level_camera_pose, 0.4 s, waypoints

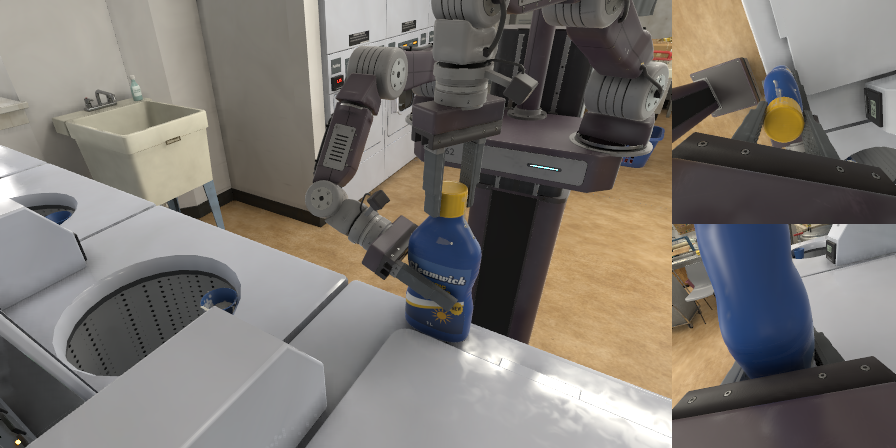R 171 435 523, 77 37 -52, -56 0 -83, 60. L 151 284 536, 0 100 1, -90 0 -43, 49. Camera 512, -2 51 86, 100 4 0
R543609381577537448444500417060 L538571384500600501410500457049

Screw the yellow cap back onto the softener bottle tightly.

R543609381577537449445500417050 L538571384500600501409501458084
